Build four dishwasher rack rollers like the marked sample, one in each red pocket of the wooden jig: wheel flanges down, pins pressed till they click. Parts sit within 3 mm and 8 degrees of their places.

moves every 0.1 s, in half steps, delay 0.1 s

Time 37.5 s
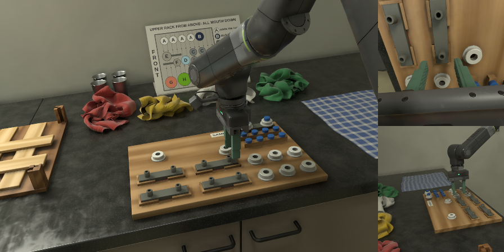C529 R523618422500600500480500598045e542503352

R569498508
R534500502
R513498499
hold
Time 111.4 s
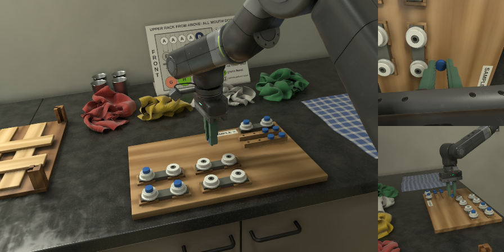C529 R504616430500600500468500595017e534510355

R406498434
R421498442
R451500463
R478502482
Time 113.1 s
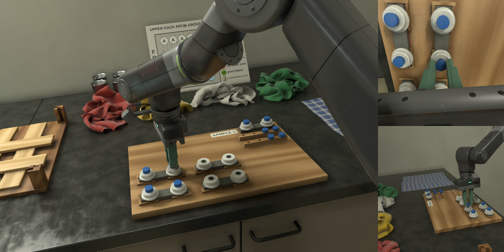C529 R480620414500600500468500595017e522512347

R501514499
R501516499
R501516499
R501508499
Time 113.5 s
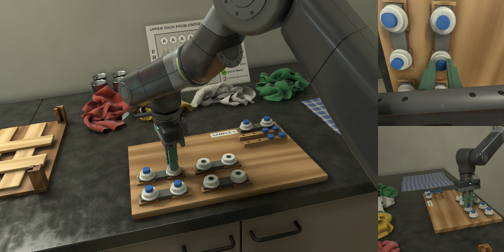C529 R480621414500600500468500595017e522513347

R503500497
R503498497
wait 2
R501498499500500500514
R501498499500500500513
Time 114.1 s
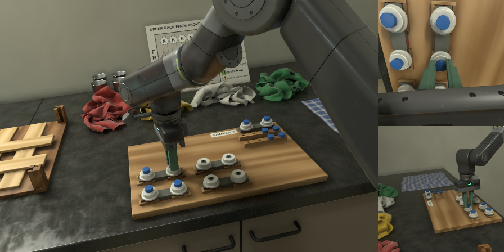C529 R480621414500600500468500595017e522513347

hold
hold
R508490500
R526474509500502500500
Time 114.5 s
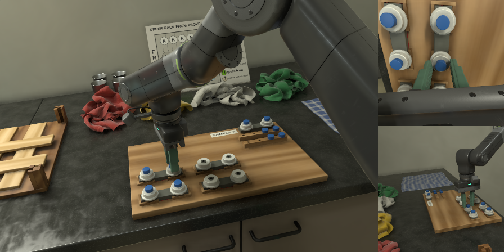C529 R480621414500600500468500595030e522513348

R554468521
R583478536500504500500
R604492547500506500500
R612498550500506500500
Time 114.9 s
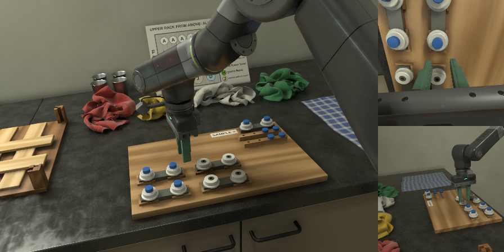C529 R491617419500600500470500595030e528509349

R612498550500506500500
R611498549501506499500
R612498547501506499500
R613498549500506500500
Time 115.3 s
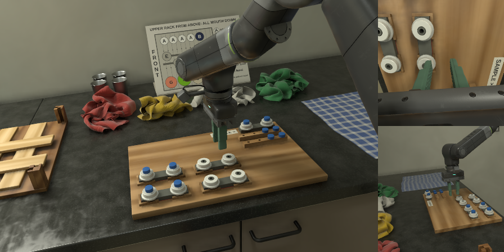C529 R515617430500600500474500597030e540508356

R612498550500506500500
R611498549500506500500
R601500544501506499500
R577506533
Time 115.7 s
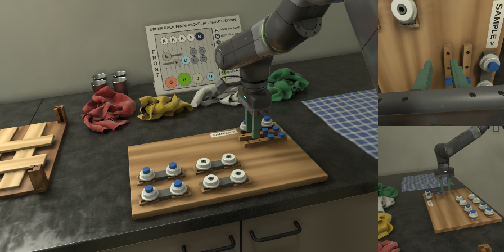C529 R539617441499600500478500598030e552509362

R547510520500502500500
R521506508500502500500
hold
hold
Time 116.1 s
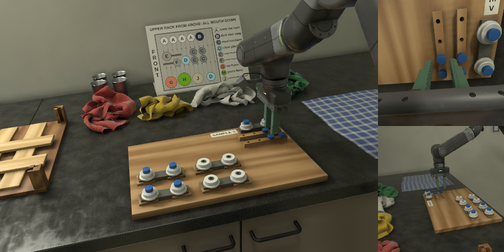C529 R551618446500600500481500598030e557511367

R500498497
hold
R501504499
R501520499
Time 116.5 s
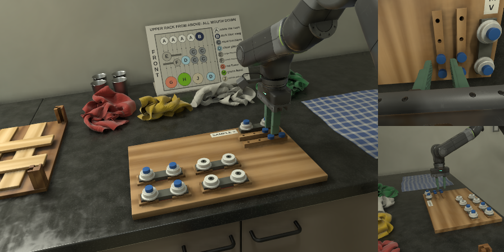C529 R551618446500600500481500598030e557511366

R500530497
R500526497
R500514497500500500470
hold
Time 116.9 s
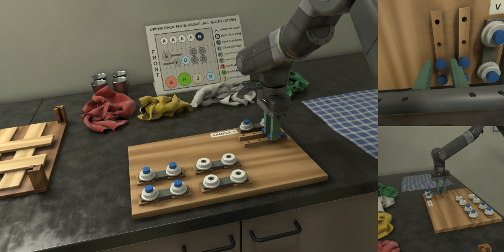C529 R550624446500600500481500598030e556514368

R501500499
hold
hold
hold
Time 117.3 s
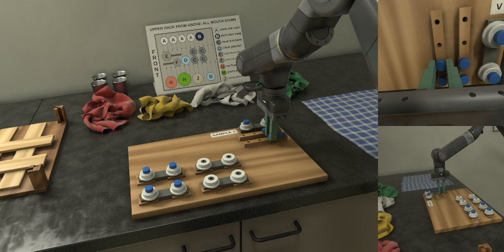C529 R550624446500600500481500598017e556514369

R501488499
R501464499
R495450491
R482458476
R461476457
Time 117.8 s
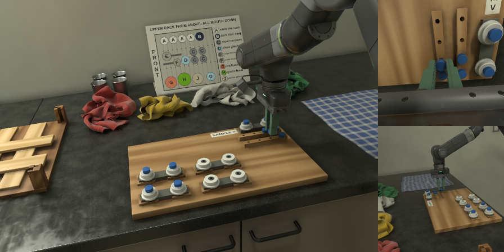C529 R550618445500600500481500598017e557511366

R436490434
R418496418
R413498409
R413498409
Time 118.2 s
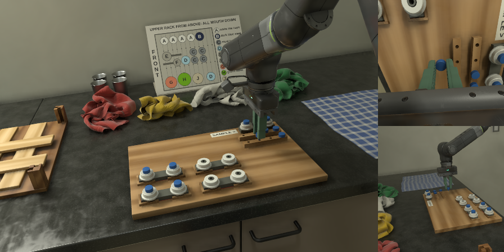C529 R537616433500600500481500598017e551504357

R414498410
R414498410
R416498409
R424500418
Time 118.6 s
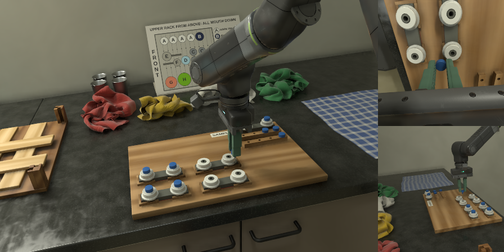C529 R518615414500600500481500598017e542498346

R443502439
R464502460
R485498481
R497498494
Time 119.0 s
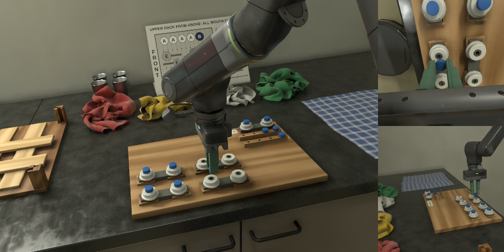C529 R505616400500600500481500598017e536496338

hold
hold
R501500499
R501504499
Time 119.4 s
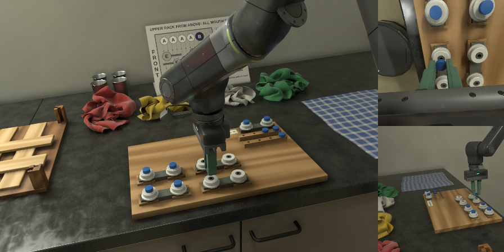C529 R504616400500600500481500598017e536496338

R501508499
R501510499
R503510497
R503510497
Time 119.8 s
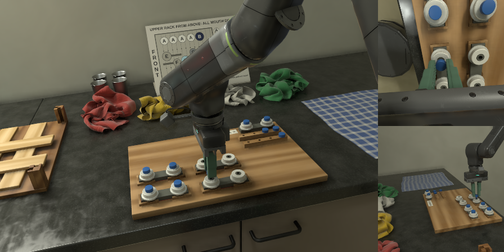C529 R504618400500600500481500598017e536497339

R501510499
R501510499
R501512499
R501514499
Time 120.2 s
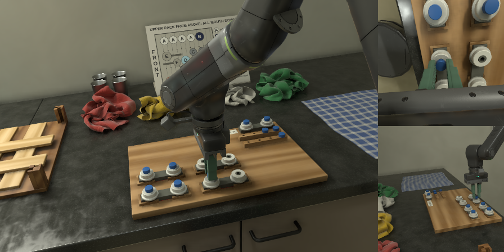C529 R504620400500600500481500598017e535498339

R501516499
R501516499
R501508499
R501500499
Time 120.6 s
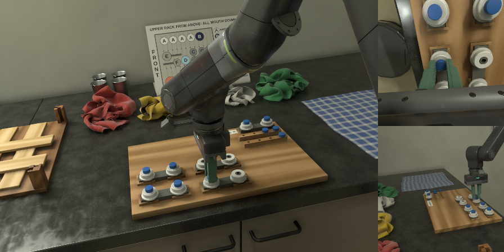C529 R504621400500600500481500598017e534499340

R501498499
hold
hold
R501498499500500500514
R501498499500500500513
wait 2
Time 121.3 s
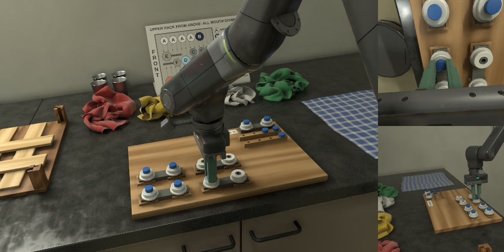C529 R504621400500600500481500598017e534499340

hold
hold
R504494499
R507480502
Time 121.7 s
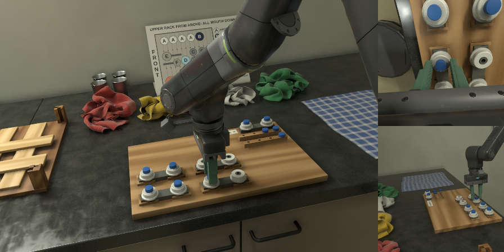C529 R504621400500600500481500598030e534499340

R513468512
R533476540
R556490568
R570498588
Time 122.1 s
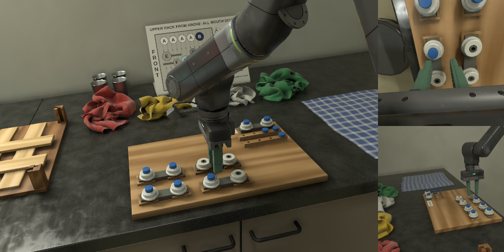C529 R509617406500600500481500598030e537497341

R575498593
R577500595
R578498594
R580498595
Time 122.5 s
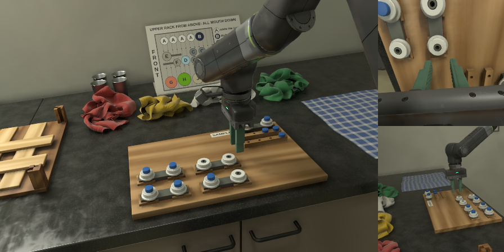C529 R525617426500600499481501598030e544503352

R578498596
R577498595
R573500588
R557506567
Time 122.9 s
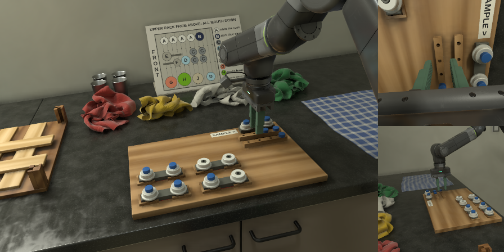C529 R542617447500600499481501598030e552512365

R537510545
R519506521
R507500505
hold
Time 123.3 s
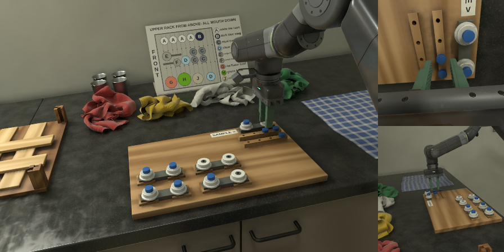C529 R549618456500600499481501598030e556519372

hold
hold
R501502499
R501514499
R500528497
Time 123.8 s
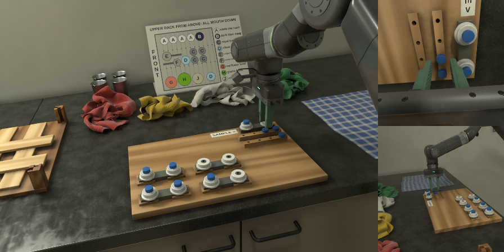C529 R549619456500600500481500598030e556519372

R500528497
R501520499501500501470
R501508499
hold
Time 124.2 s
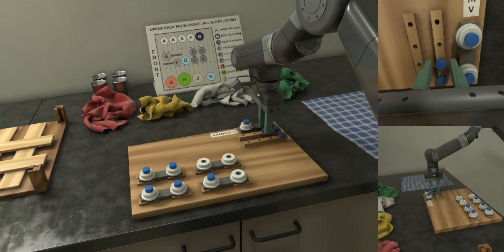C529 R549624456500600500481500598030e555521374

hold
hold
hold
R501494499
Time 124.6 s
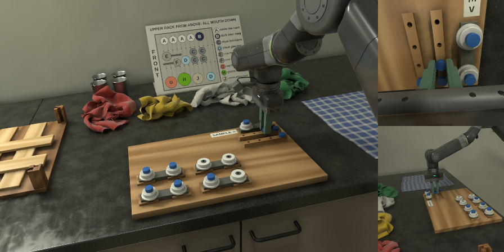C529 R549625456500600500481500598017e555521374

R501472499
R500450494
R491454475
R478472455
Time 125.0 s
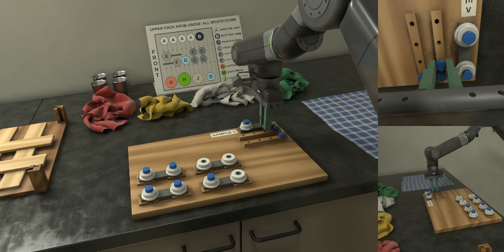C529 R548619455500600500481500598017e556519372

R462486424
R450494399499500499500
R444496386
R443498385
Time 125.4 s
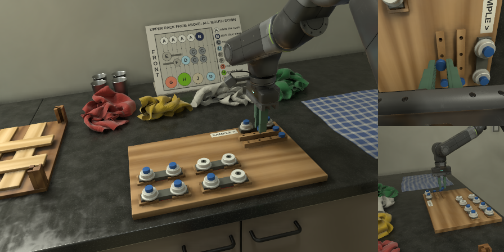C529 R541616441500600500481500598017e552508362

R444498386
R444498389
R448498396
R456500408
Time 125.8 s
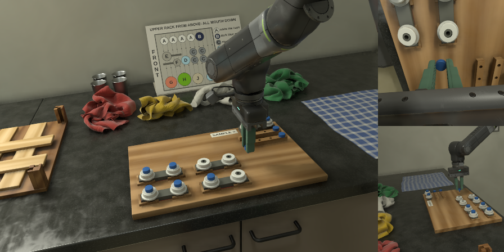C529 R528615417501600500481500598017e547498348

R472500439
R487502471
hold
hold
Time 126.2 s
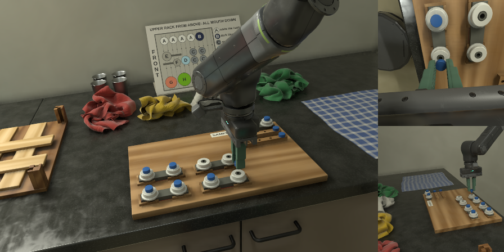C529 R521616403500600500481500598017e544494340

hold
R503498497
hold
R501502499
R501508499
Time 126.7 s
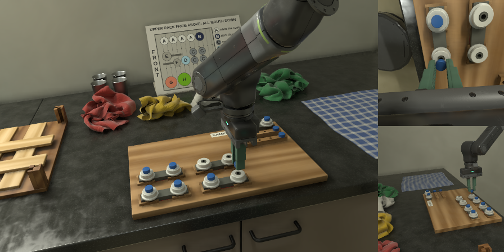C529 R521616403500600500481500598017e544494340

R501510499
R501510499
R501510499
R503510497
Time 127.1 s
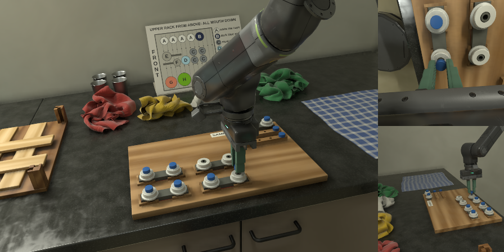C529 R521619403500600500481500598017e543495341

R501510499
R501512499
R501514499
R501516499
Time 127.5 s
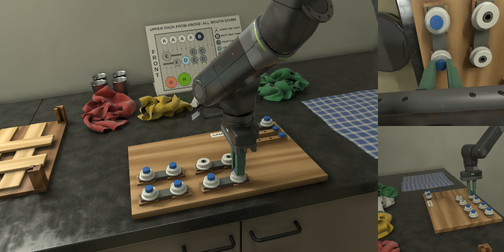C529 R521620403500600500481500598017e543496342

R501516499
R501510499
R501502499
R501498499
hold
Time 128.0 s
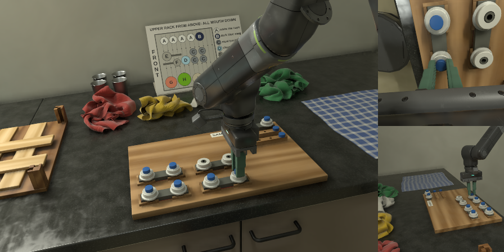C529 R521621403500600500481500598017e542496343

hold
R501498499501500501514
R501498499501500501513
hold
hold
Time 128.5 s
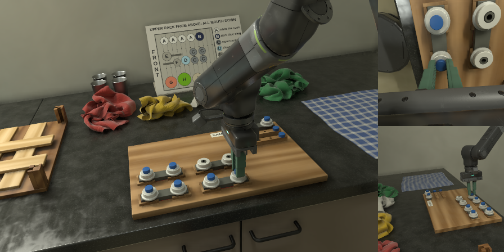C529 R521621403500600500481500598020e543496342

R503492500
R505474503
R517466517
R541478543
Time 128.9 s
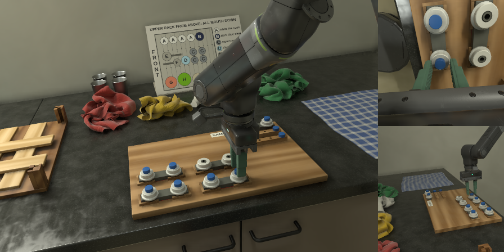C529 R521619404500600500481500598030e543495342

R564494569
R577500586
R580500592
R583498592
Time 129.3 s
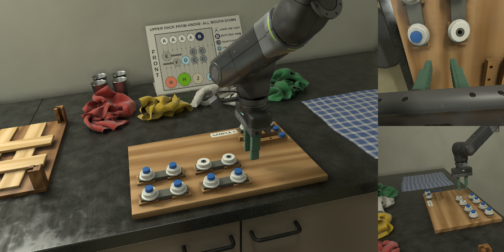C529 R533617417500600500481500598030e549498349

R583498592501500499500
R583498592
R575502584
R556506563
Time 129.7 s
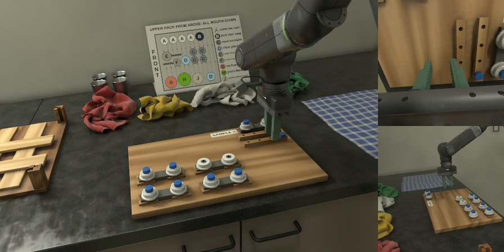C529 R550617438500600500481500598030e557506361

R535508539
R516504515
R504500502
hold
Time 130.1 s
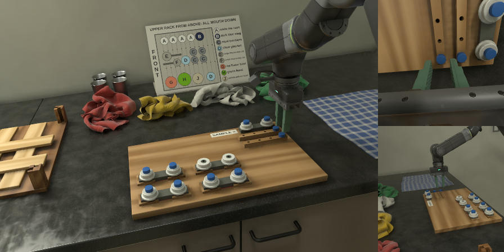C529 R559618447500600500481500598030e561511368

hold
hold
R501516499
R501530499
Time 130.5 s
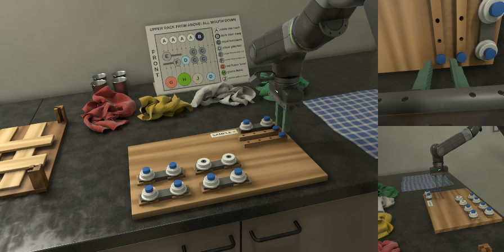C529 R559619447500600500481500598030e561511368

R500530497
R500518497500500500470
R500508497
hold
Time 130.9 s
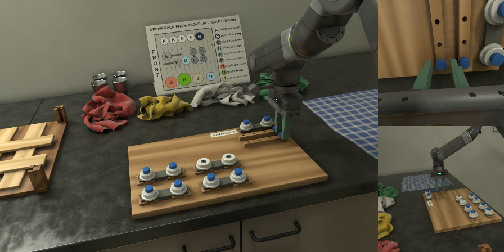C529 R559624447500600500481500598030e560514370

hold
hold
hold
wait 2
R501494499
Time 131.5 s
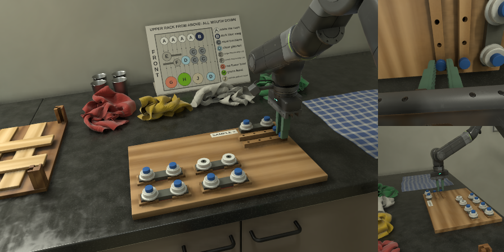C529 R559624447500600500481500598018e560514370

R501472499
R497452497
R481454488
R459470475
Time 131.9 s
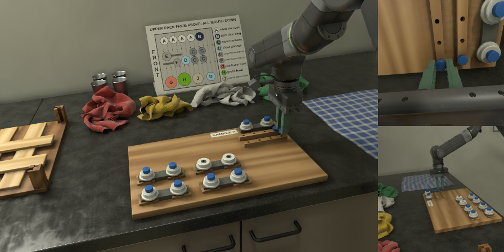C529 R559619447500600500481500598017e561512368

R427486460
R402494448
R391498441
R390498440
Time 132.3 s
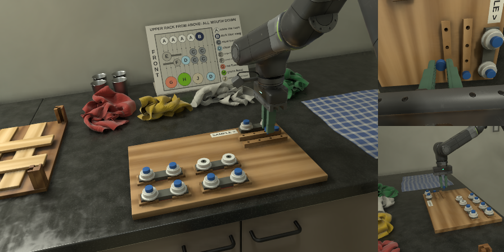C529 R544616440501600500481500598017e554507362

R390500440
R391498441
R391498441
R397498445
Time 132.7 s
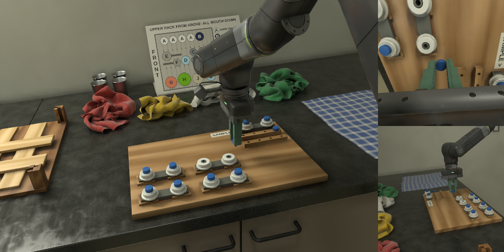C529 R520616428501600500481500598017e542505354

R419500454
R445502469
R474502483
hold
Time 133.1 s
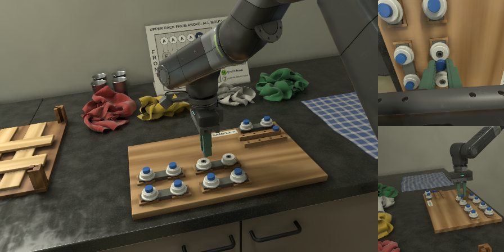C529 R501616418501600500481500598017e534505349

hold
hold
R501498499
R501502499
R501506499
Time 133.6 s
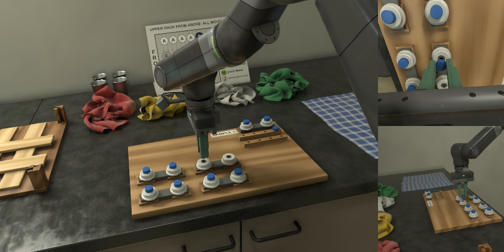C529 R500616418500600500481500598017e533505348

R501510499
R501510499
R501510499
R501510499
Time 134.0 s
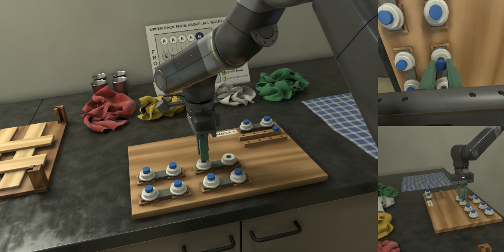C529 R500618418500600500481500598017e533506349

R501510499
R501512499
R501514499
R501516499
